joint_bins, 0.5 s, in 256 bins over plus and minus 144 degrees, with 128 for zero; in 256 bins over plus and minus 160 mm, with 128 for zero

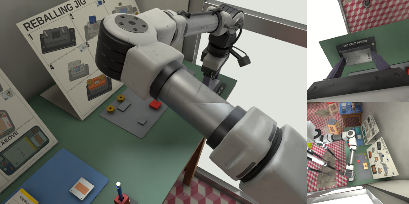R joints 6 101 100 106 -98 -78 -106, 496 -417 36, 0 0 -100, 8 100 0, 78. Torso joints 606. Base. Camera 397 197 546, 31 -62 -72, -88 -48 3

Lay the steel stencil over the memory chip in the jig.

128 128 128 128 128 128 128 216 128 128 128 128
